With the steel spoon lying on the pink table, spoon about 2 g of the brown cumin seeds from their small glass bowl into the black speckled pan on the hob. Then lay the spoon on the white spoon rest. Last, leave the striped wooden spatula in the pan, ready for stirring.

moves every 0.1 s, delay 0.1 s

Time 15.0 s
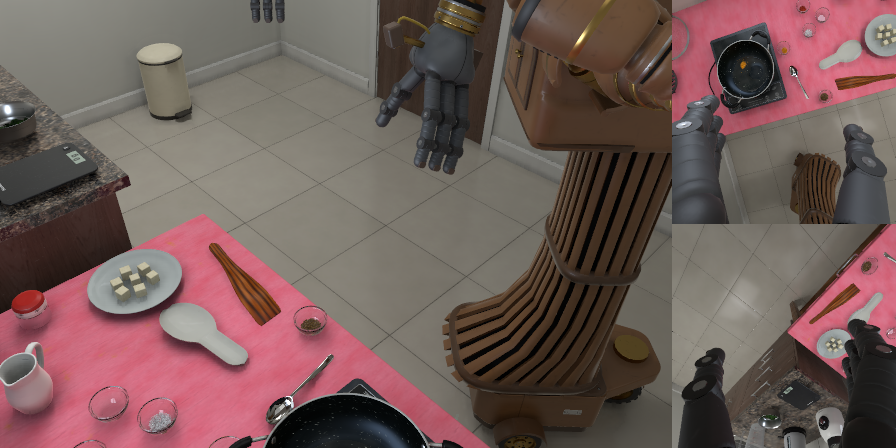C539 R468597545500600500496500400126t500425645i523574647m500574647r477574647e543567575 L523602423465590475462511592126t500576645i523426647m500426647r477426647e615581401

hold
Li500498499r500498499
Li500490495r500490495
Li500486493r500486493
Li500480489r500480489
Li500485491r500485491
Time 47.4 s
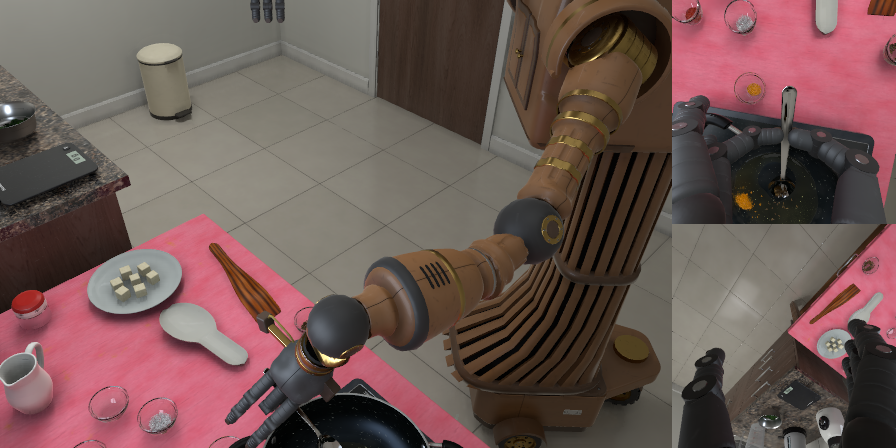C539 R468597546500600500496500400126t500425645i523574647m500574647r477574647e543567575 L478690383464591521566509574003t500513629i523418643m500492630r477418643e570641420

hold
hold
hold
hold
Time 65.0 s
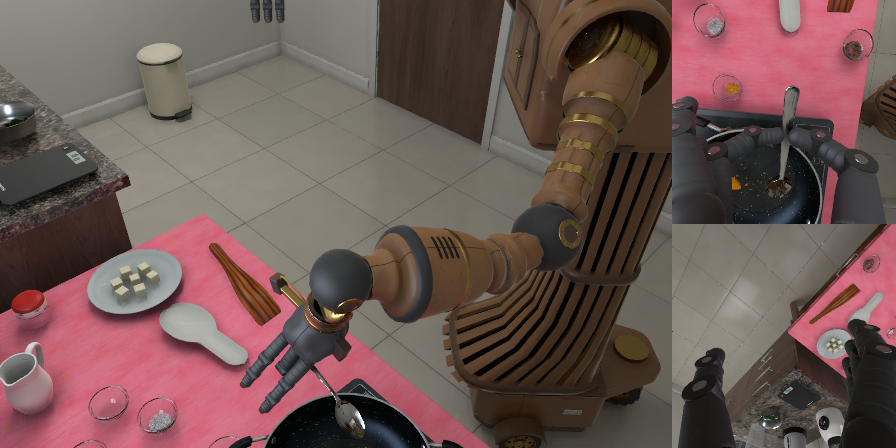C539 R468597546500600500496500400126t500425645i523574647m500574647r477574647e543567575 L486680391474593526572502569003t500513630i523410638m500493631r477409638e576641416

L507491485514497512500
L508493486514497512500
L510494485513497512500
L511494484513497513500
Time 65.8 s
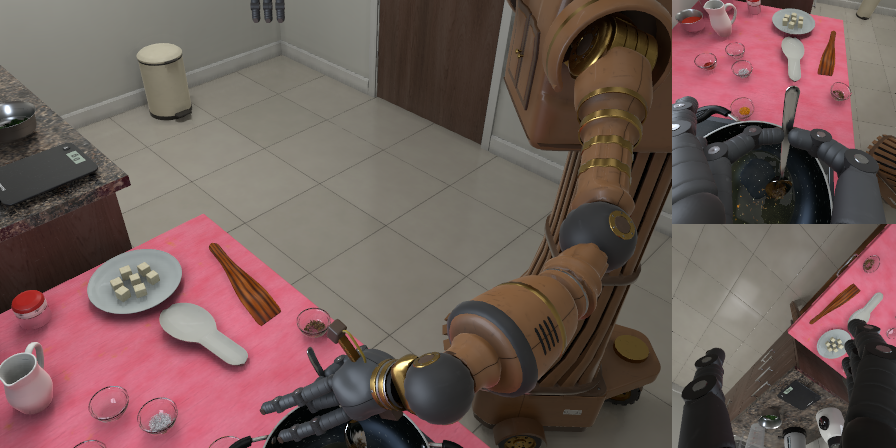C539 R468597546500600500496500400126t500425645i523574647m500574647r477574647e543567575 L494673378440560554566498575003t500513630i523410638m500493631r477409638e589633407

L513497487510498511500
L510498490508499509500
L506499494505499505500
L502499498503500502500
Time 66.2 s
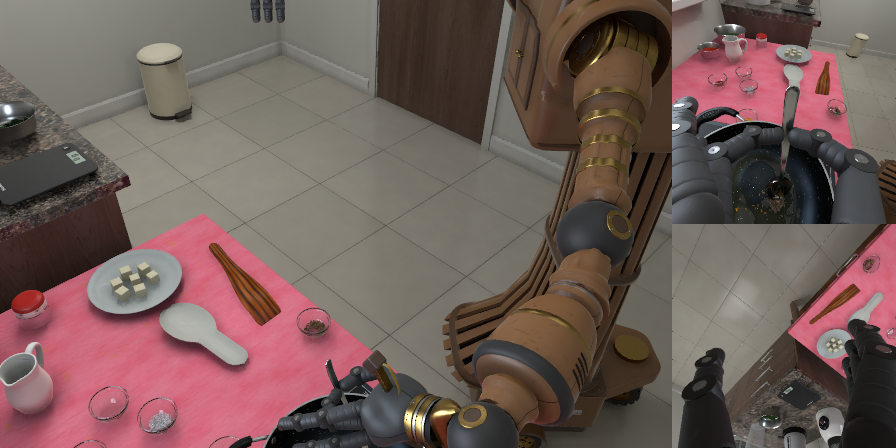C539 R468597546500600500496500400126t500425645i523574647m500574647r477574647e543567575 L499672372430541559563497577003t500513630i523410638m500493630r477409638e587633408

L501499500501500501500
hold
hold
hold
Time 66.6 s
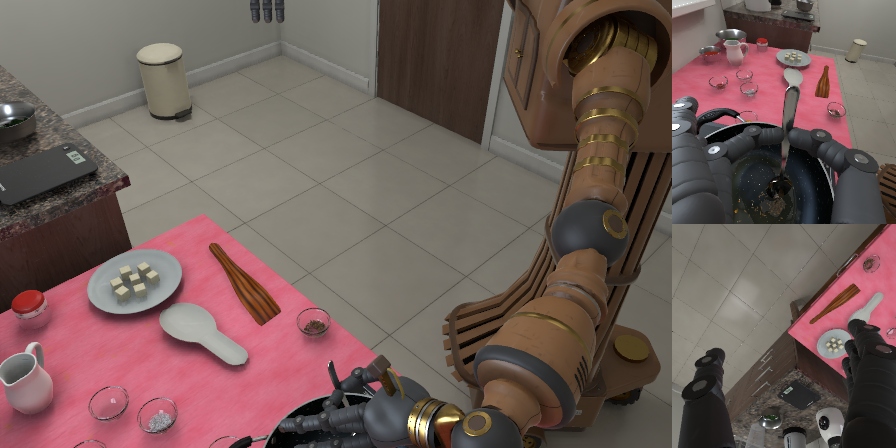C539 R468597546500600500496500400126t500425645i523574647m500574647r477574647e543567575 L499671372430540559563497577003t500513630i523410638m500493630r477409638e587633408

hold
hold
hold
hold
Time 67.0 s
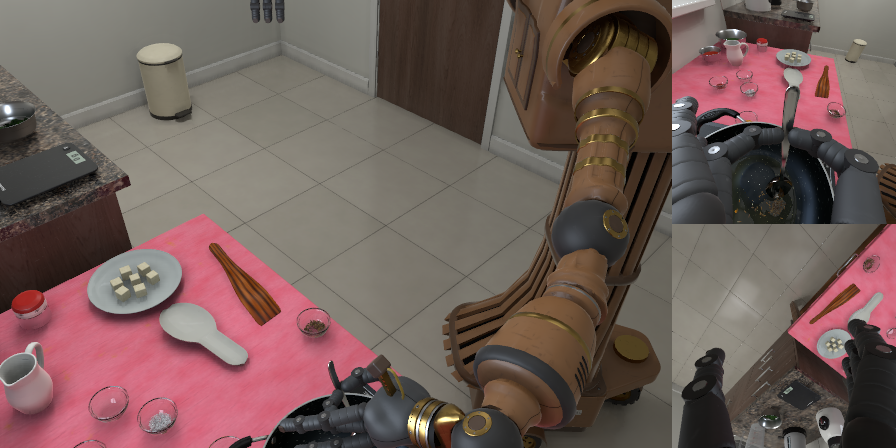C539 R468597546500600500496500400126t500425645i523574647m500574647r477574647e543567575 L499671372430540559564497577003t500513630i523410638m500493630r477409638e587633408

hold
hold
hold
hold
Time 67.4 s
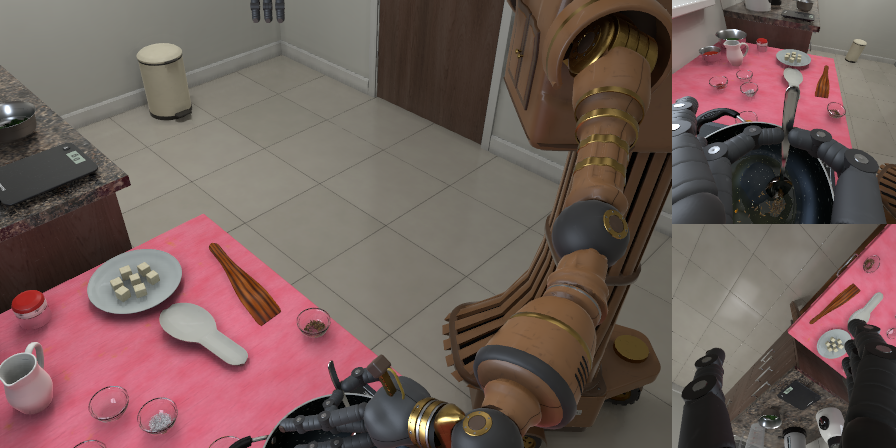C539 R468597546500600500496500400126t500425645i523574647m500574647r477574647e543567575 L499671372430540559564497577003t500513630i523410638m500493630r477409638e587633408

hold
hold
hold
hold
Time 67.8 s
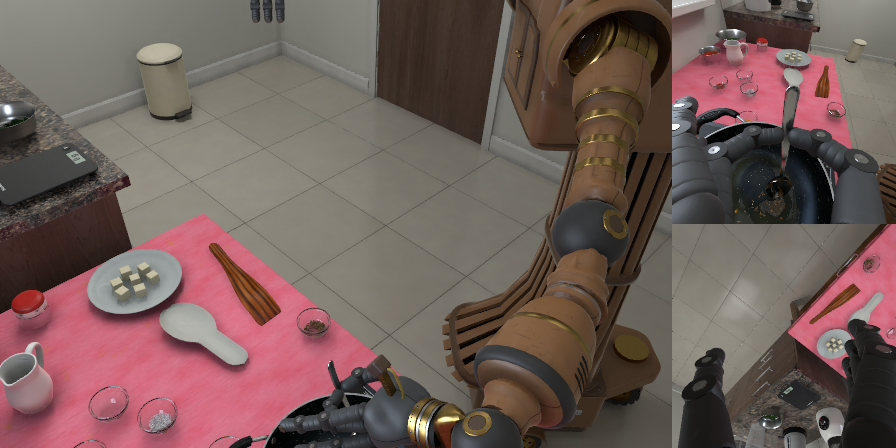C539 R468597546500600500496500400126t500425645i523574647m500574647r477574647e543567575 L499671372430540559564497577003t500513630i523410638m500493630r477409638e587633408

hold
hold
Lt500496497m500504499
hold
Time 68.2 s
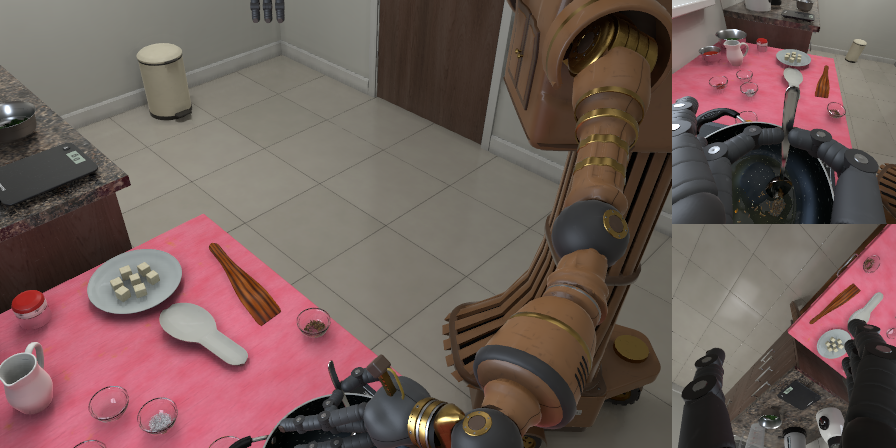C539 R468597546500600500496500400126t500425645i523574647m500574647r477574647e543567575 L499671372430540559564497577003t500513630i523410638m500493630r477409638e587633408

hold
hold
hold
hold
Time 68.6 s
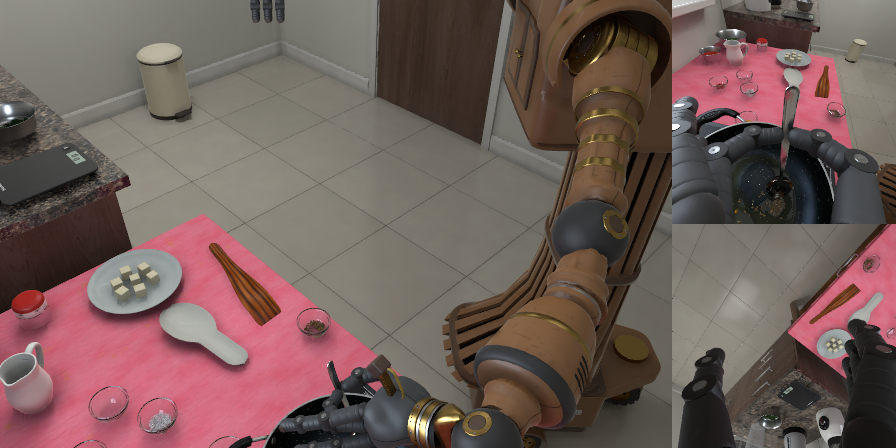C539 R468597546500600500496500400126t500425645i523574647m500574647r477574647e543567575 L499671372430540559564497577003t500513630i523410638m500492631r477409638e587633408

hold
hold
hold
hold
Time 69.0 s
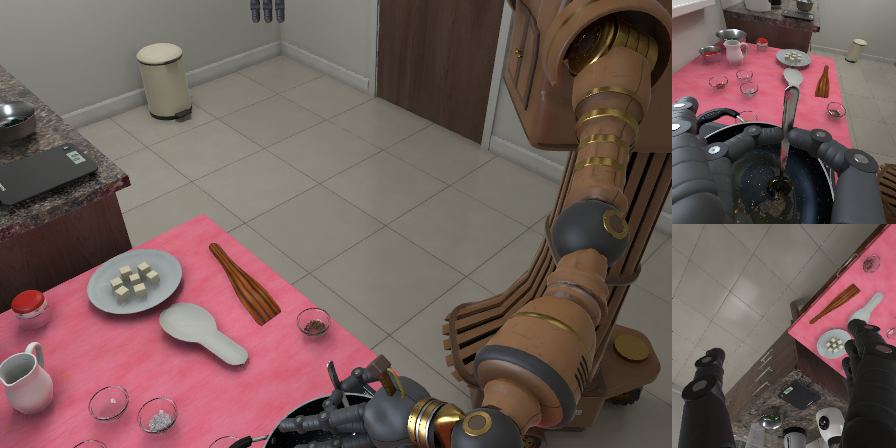C539 R468597546500600500496500400126t500425645i523574647m500574647r477574647e543567575 L499671372430540559564497577003t500513630i523410638m500492631r477409638e587633408

hold
hold
hold
hold
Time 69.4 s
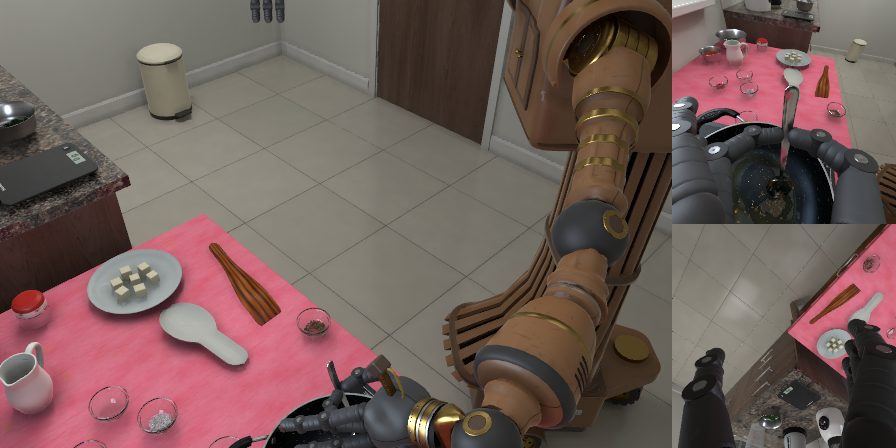C539 R468597546500600500496500400126t500425645i523574647m500574647r477574647e543567575 L499671372430540559564497577003t500513630i523410638m500492631r477409638e587633408

hold
hold
hold
hold
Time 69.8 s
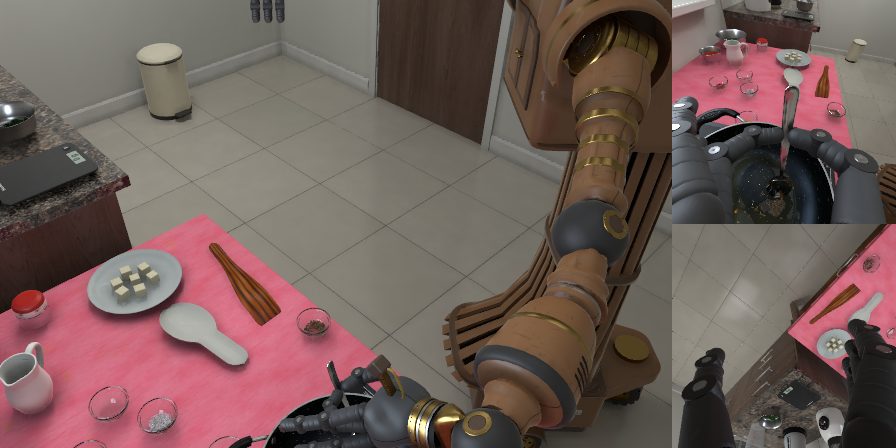C539 R468597546500600500496500400126t500425645i523574647m500574647r477574647e543567575 L499671372430540559564497577003t500513630i523410638m500492631r477409638e587633408

hold
hold
hold
hold
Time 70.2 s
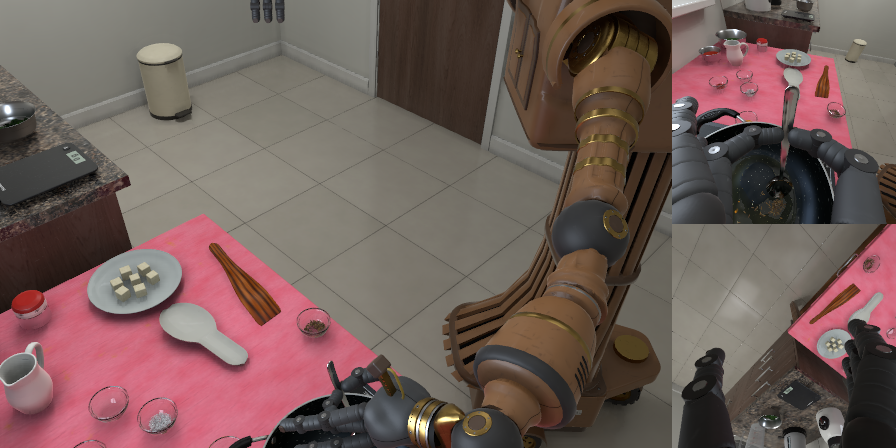C539 R468597546500600500496500400126t500425645i523574647m500574647r477574647e543567575 L499671372430540559564497577003t500513630i523410638m500492631r477409638e587633408

hold
hold
hold
hold
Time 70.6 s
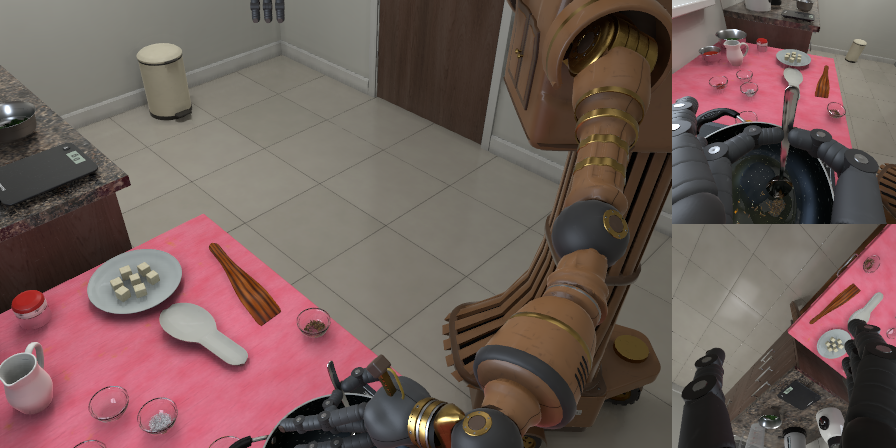C539 R468597546500600500496500400126t500425645i523574647m500574647r477574647e543567575 L499671372430540559564497577003t500513630i523410638m500492631r477409638e587633408

Lm500505497
hold
hold
hold
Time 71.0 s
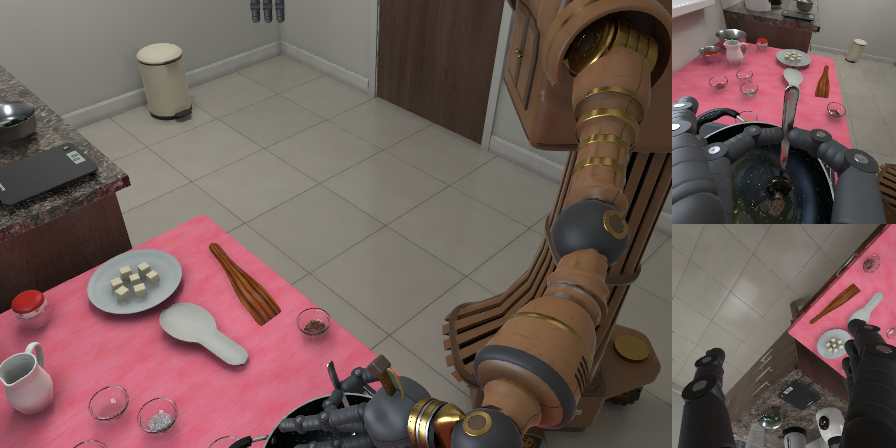C539 R468597546500600500496500400126t500425645i523574647m500574647r477574647e543567575 L499671372430540559564497577003t500513630i523410638m500492631r477409638e587633408

hold
hold
hold
hold
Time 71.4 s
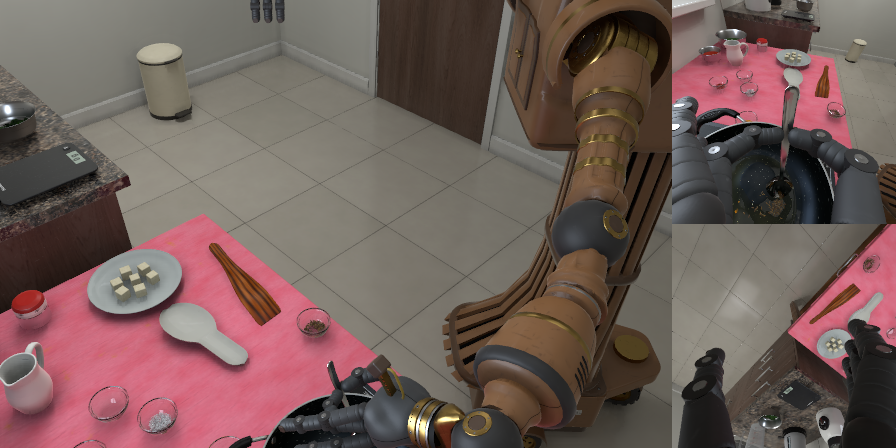C539 R468597546500600500496500400126t500425645i523574647m500574647r477574647e543567575 L499671372430540559564497577003t500513630i523410638m500492631r477409638e587633408

hold
hold
hold
hold
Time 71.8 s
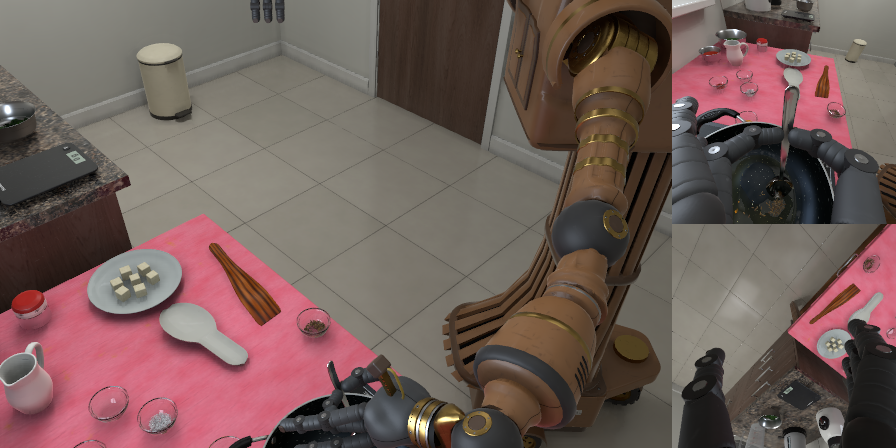C539 R468597546500600500496500400126t500425645i523574647m500574647r477574647e543567575 L499671372430540559564497577003t500513630i523410638m500492631r477409638e587633408

hold
hold
hold
hold
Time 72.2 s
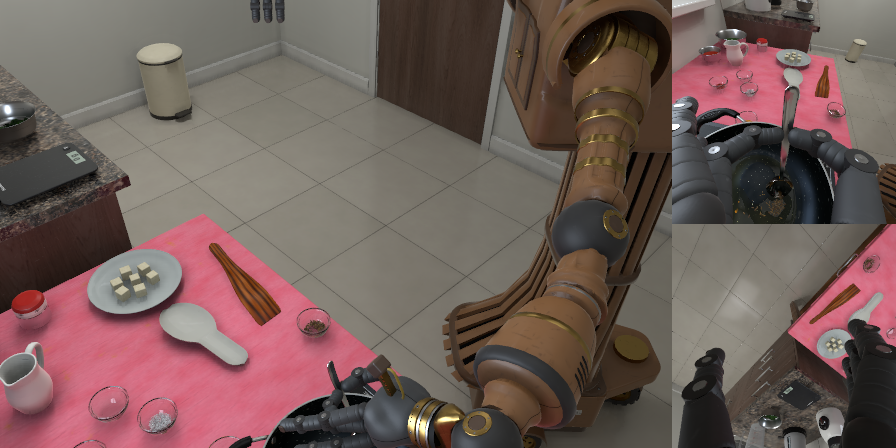C539 R468597546500600500496500400126t500425645i523574647m500574647r477574647e543567575 L499671372430540559564497577003t500513630i523410638m500492631r477409638e587633408

hold
hold
hold
hold
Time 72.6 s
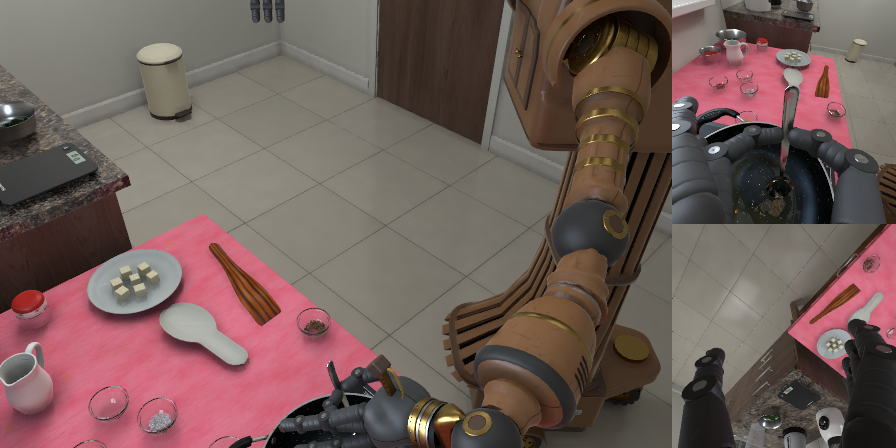C539 R468597546500600500496500400126t500425645i523574647m500574647r477574647e543567575 L499671372430540559564497577003t500513630i523410638m500492631r477409638e587633408

hold
hold
hold
hold
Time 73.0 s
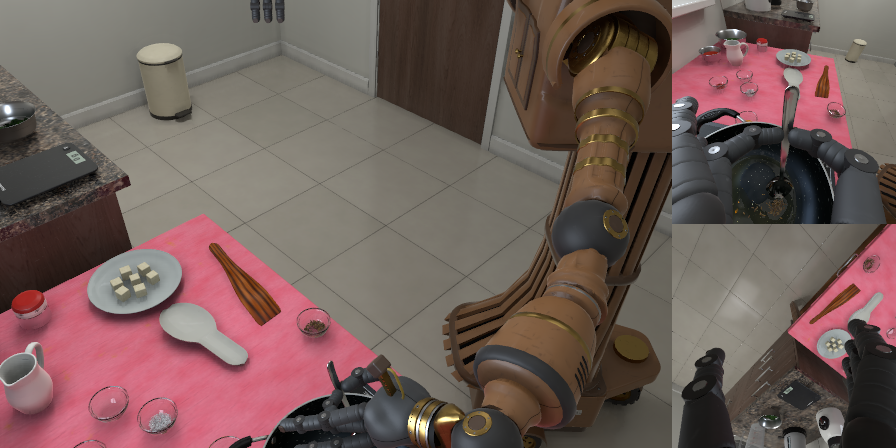C539 R468597546500600500496500400126t500425645i523574647m500574647r477574647e543567575 L499671372430540559564497577003t500513630i523410638m500492631r477409638e587633408

hold
hold
hold
hold
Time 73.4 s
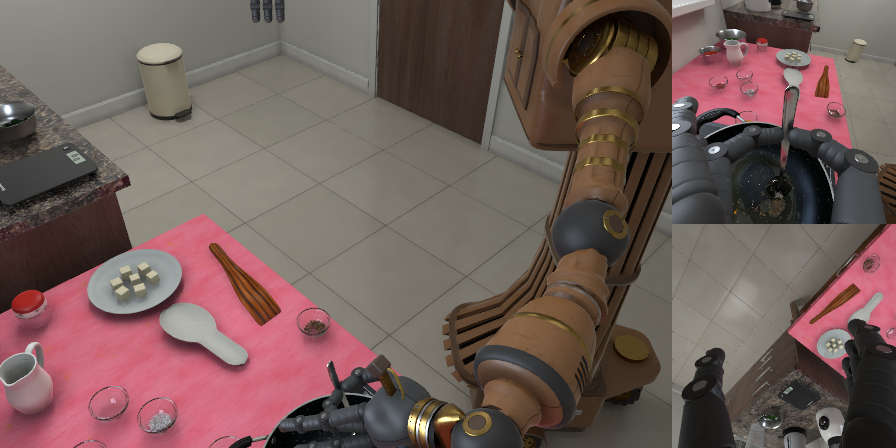C539 R468597546500600500496500400126t500425645i523574647m500574647r477574647e543567575 L499671372430540559564497577003t500513630i523410638m500492631r477409638e587633408

hold
hold
hold
hold
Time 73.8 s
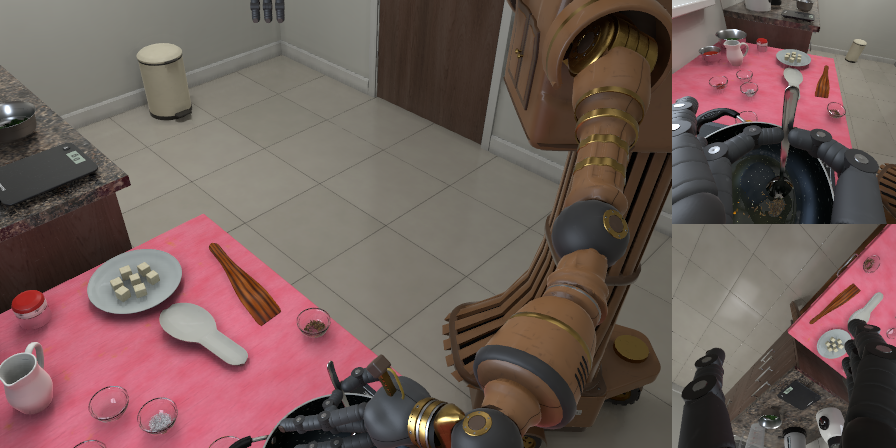C539 R468597546500600500496500400126t500425645i523574647m500574647r477574647e543567575 L499671372430540559564497577003t500513630i523410638m500492631r477409638e587633408

hold
hold
hold
hold
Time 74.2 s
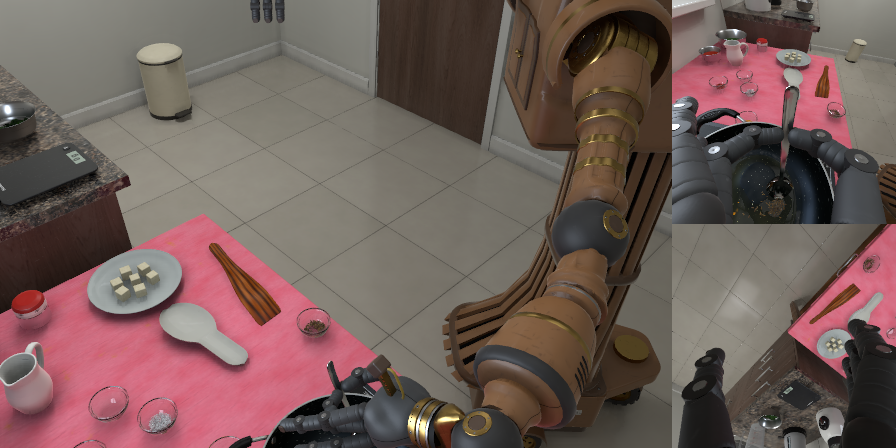C539 R468597546500600500496500400126t500425645i523574647m500574647r477574647e543567575 L499671372430540559564497577003t500513630i523410638m500492631r477409638e587633408

hold
hold
hold
hold
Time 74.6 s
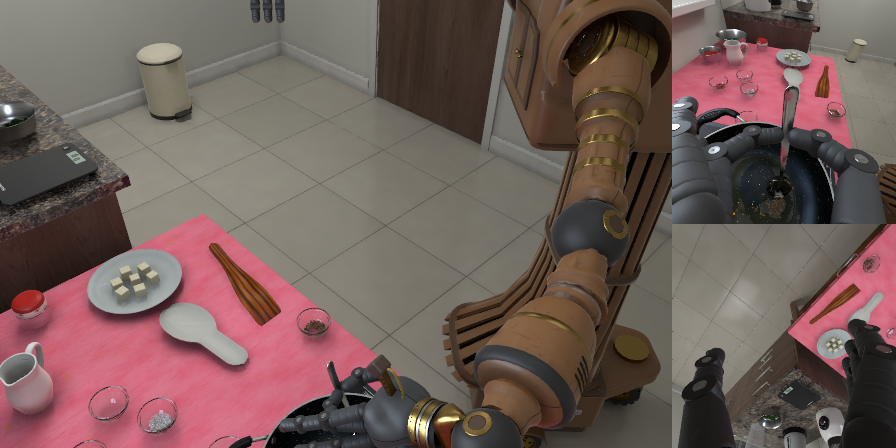C539 R468597546500600500496500400126t500425645i523574647m500574647r477574647e543567575 L499671372430540559564497577003t500513629i523410638m500492631r477409638e587633408

hold
hold
hold
hold
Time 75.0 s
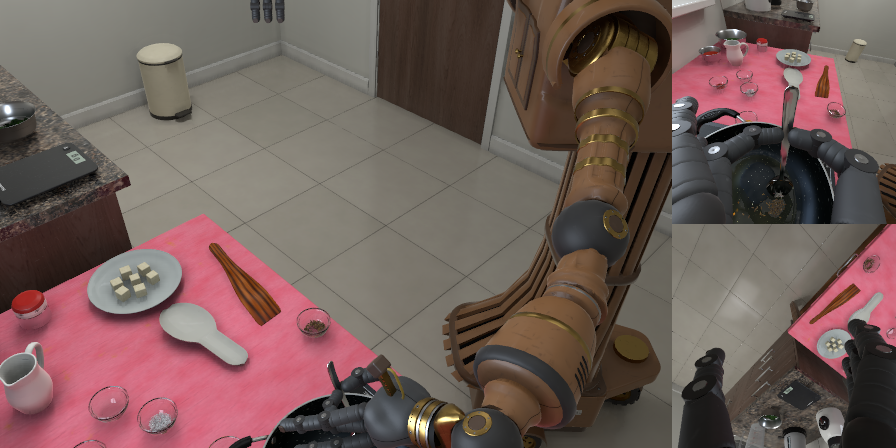C539 R468597546500600500496500400126t500425645i523574647m500574647r477574647e543567575 L499671372430540559564497577003t500513629i523410638m500492631r477409638e587633408

hold
hold
hold
hold
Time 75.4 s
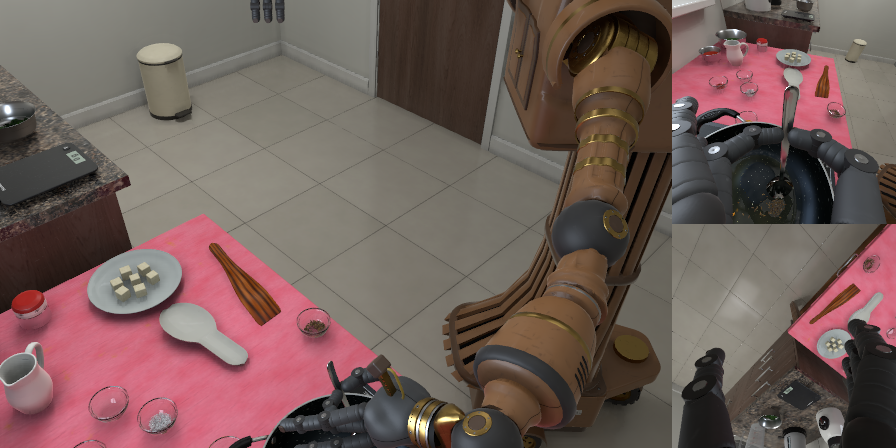C539 R468597546500600500496500400126t500425645i523574647m500574647r477574647e543567575 L499671372430540559564497577003t500513629i523410638m500492631r477409638e587633408

hold
hold
hold
hold
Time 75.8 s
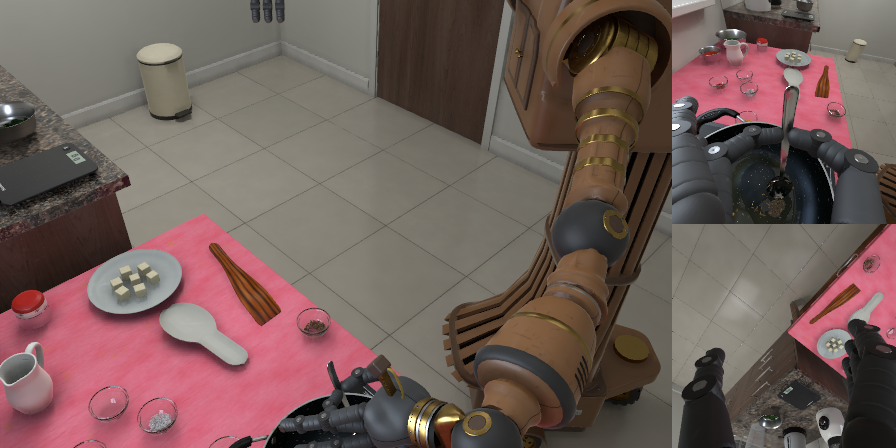C539 R468597546500600500496500400126t500425645i523574647m500574647r477574647e543567575 L499671372430540559564497577003t500513629i523410638m500492631r477409638e587633408

L499495506500503499500
L497490514499507498500
L493483525498511497500
L491478536498515497500
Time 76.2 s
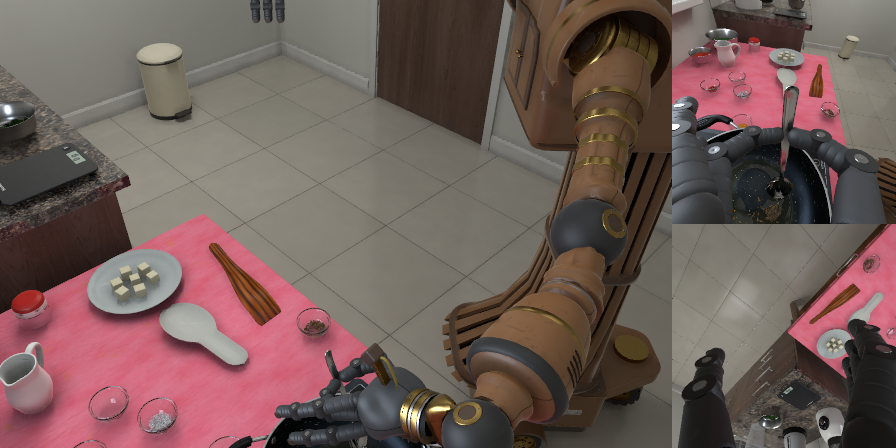C539 R468597545500600500496500400126t500425645i523574647m500574647r477574647e543567575 L498669377435542564569496572003t500513629i523410638m500492631r477409638e586633408

L489477547498518497500
L488480554499518497500
L487485556500515499500t500497498m500506496
L487492556502511501500
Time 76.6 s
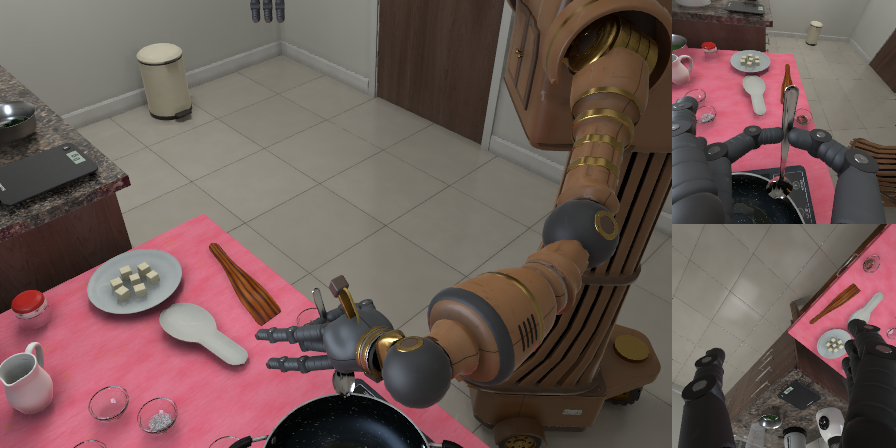C539 R468597546500600500496500400126t500425645i523574647m500574647r477574647e543567575 L492659401457546578586494551003t500513629i523410638m500492631r477409638e584635410

L489501554504506503500
L490508549506501505500
L491516546507498506500
L491522545507496505500
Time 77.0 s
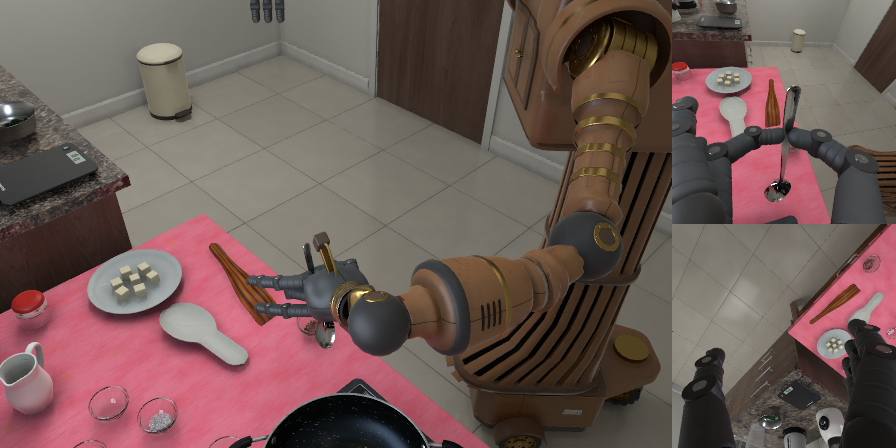C539 R468597546500600500496500400126t500425645i523574647m500574647r477574647e543567575 L487662424458538582588496547002t500513629i523410638m500493630r477409638e590643411

L491527545506495504500
L490529544505495504500
L491529540504496504500
L492528535504496503500
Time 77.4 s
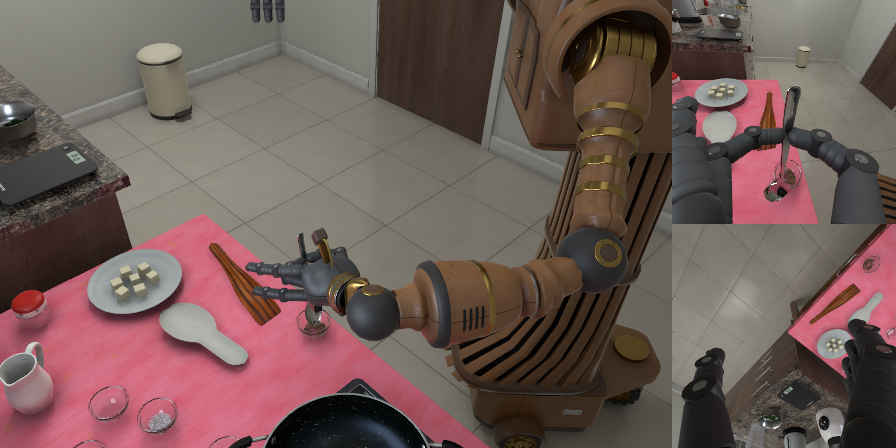C539 R468597546500600500496500400126t500425645i523574647m500574647r477574647e543567575 L483674443451529582586498552002t500513629i523410638m500493630r477409638e594654416

L494524528503497501500
L496520520502498501500
L498514512
L499509507500499500500
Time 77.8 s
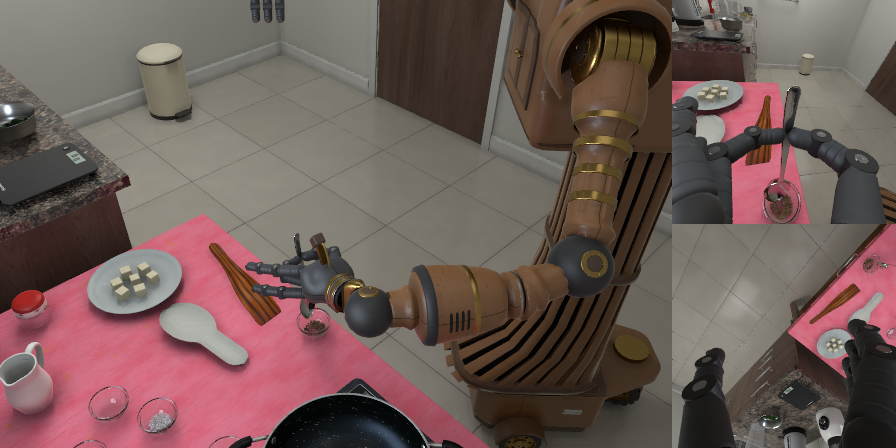C539 R468597546500600500496500400126t500425645i523574647m500574647r477574647e543567575 L481683453448525582584497554002t500513629i523410638m500493630r477409638e595662423

L499503503
hold
hold
hold
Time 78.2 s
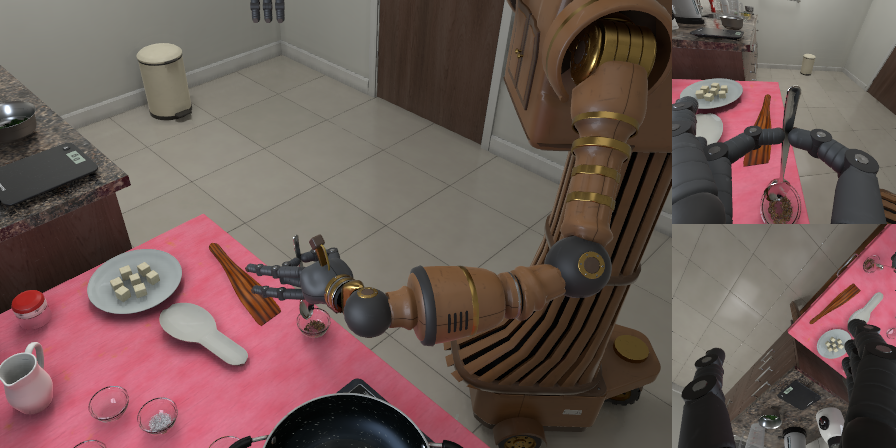C539 R468597546500600500496500400126t500425645i523574647m500574647r477574647e543567575 L480684454448525581584497555002t500513629i523410638m500493630r477409638e595663424

hold
L500507499503505500500
L500515498506509500500
L500517500505506500500
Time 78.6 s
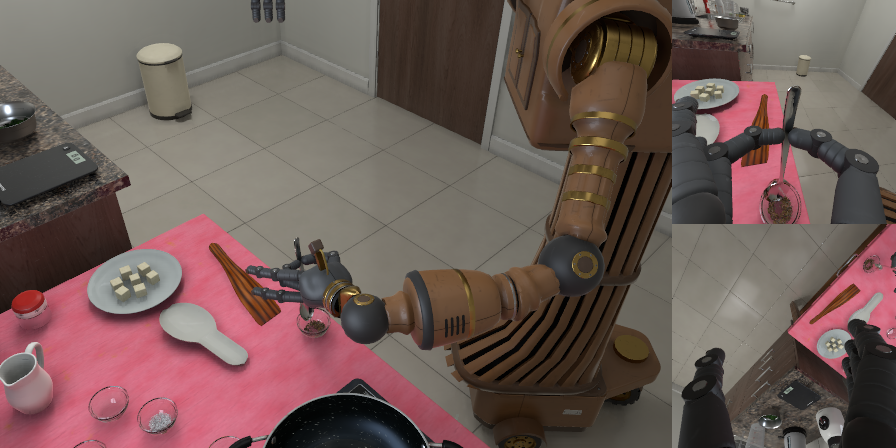C539 R468597546500600500496500400126t500425645i523574647m500574647r477574647e543567575 L480688453453521586587495549002t500513629i523410638m500493630r477409638e589665427

L500516501502502500500
L500512500
L500508500499499500500
L498505502495493498500
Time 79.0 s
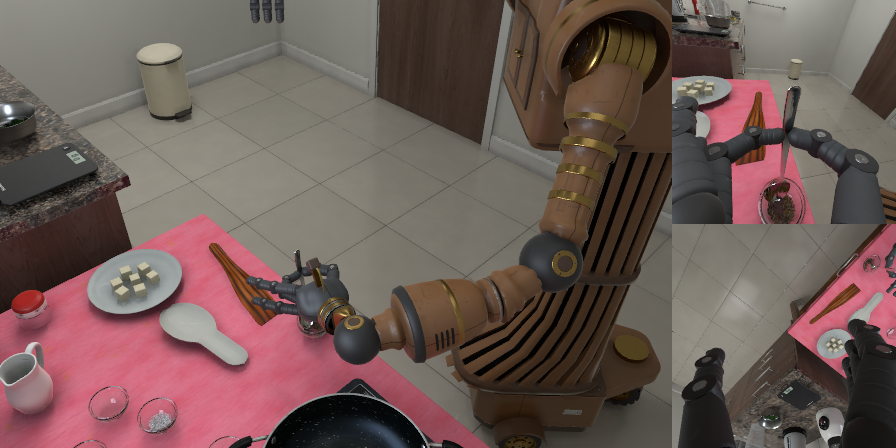C539 R468597546500600500496500400126t500425645i523574647m500574647r477574647e543567575 L480693453455520587588494547002t500513629i523410638m500493630r477409638e587666430

L496503504492488497500
L497502505491486497500m500504498
L497502505491485497500
L495503504491485497500
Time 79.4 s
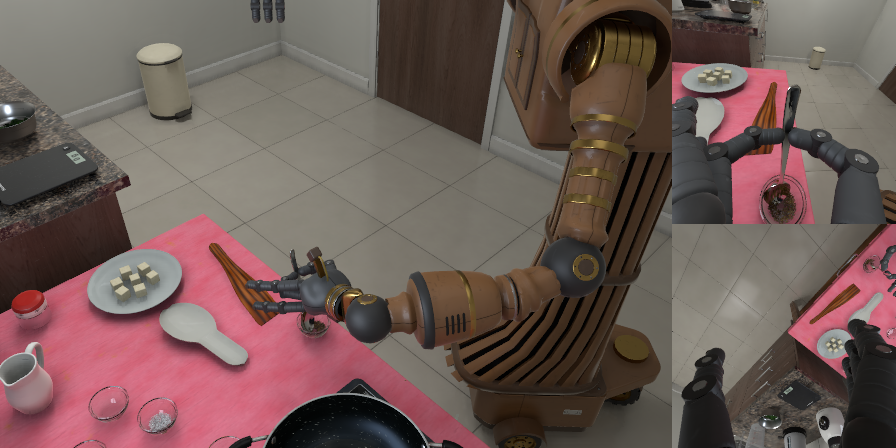C539 R468597546500600500496500400126t500425645i523574647m500574647r477574647e543567575 L478695455440533573576497565002t500513629i523410638m500493630r477409638e597666426

L494503503490485497500
L495503503490485497500
L495503504491486498500
L495504504491486498500
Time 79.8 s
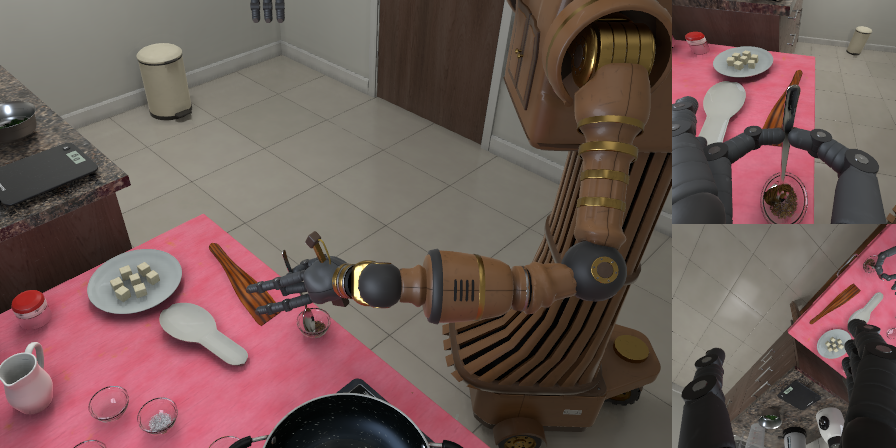C539 R468597546500600500496500400126t500425645i523574647m500574647r477574647e543567575 L475697456428545552560505580002t500513629i523410638m500493630r477409638e603667426

L495504504490486498500
L495504503490485498500
L495503503491485498500
L495503502491485499500
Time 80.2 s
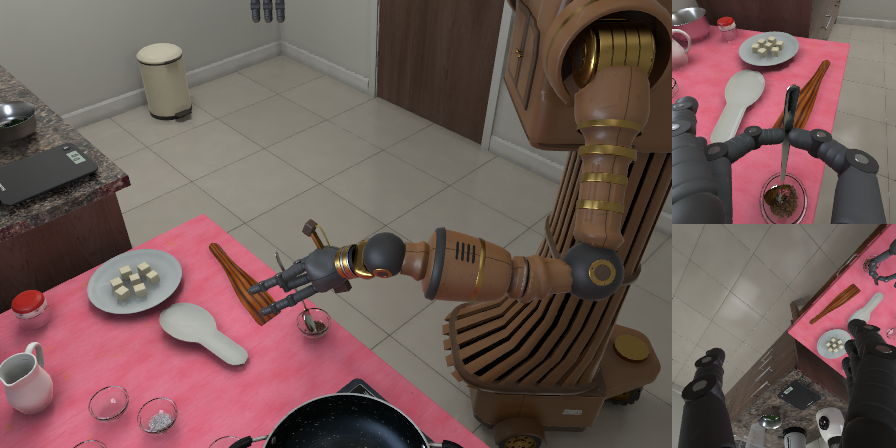C539 R468597546500600500496500400126t500425645i523574647m500574647r477574647e543568575 L473698457421553531544514589002t500513629i523410638m500493630r477409638e604671430

L494504502490485499500
L495505502490485499500
L496505501490485499500
L496504501489485499500
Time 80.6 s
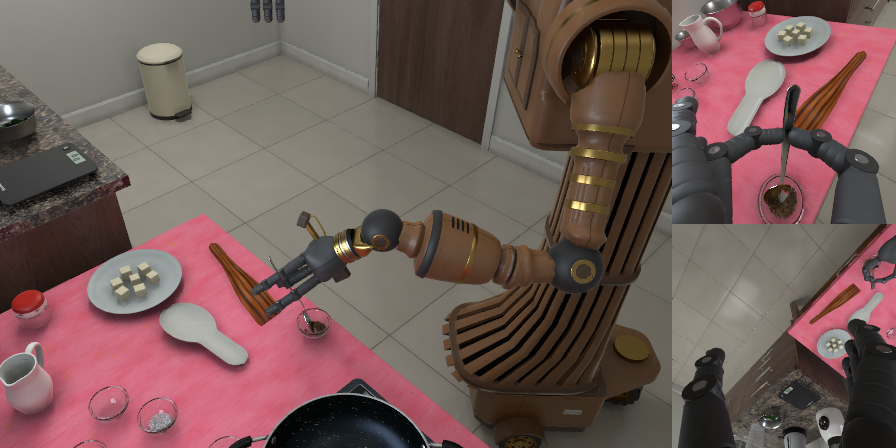C539 R468597546500600500496500400126t500425645i523574647m500574647r477574647e543568575 L471700457418557505524526593002t500513629i523410638m500493630r477409638e603680442

L495505501489485498500
L494506501491487495500
L492508500494489492500
L489509499497489489500
